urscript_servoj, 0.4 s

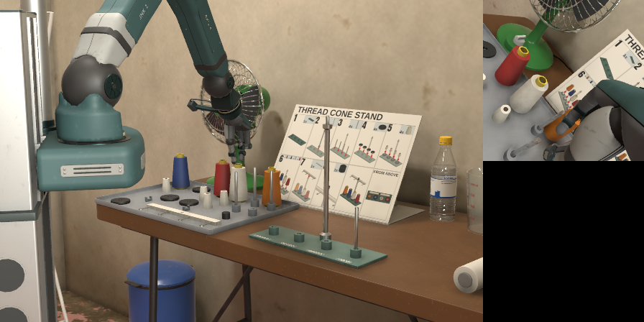R joints -49 34 114 -5 0, 413 426 894, 0 -1 -100, 66 75 -1, 10, tips 15 29 124, 15 64 125, 7 44 74. Torso joints 643. Base. Camera 114 -1384 1233, 17 97 -19, 99 -17 0
servoj([-0.8505, 0.6017, 1.9886, -0.0893, -0.0061])
rq_move(229)
set_thumb([0.015, 0.029, 0.124])
set_index([0.015, 0.064, 0.125])
set_middle([0.007, 0.044, 0.074])
set_torso([0.643])
set_base([0.000, 0.000, 0.0000])

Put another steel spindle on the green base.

servoj([-0.8644, 0.6309, 1.9717, -0.1092, -0.0043])
rq_move(231)
set_thumb([0.015, 0.028, 0.125])
set_base([0.000, 0.000, 0.0001])
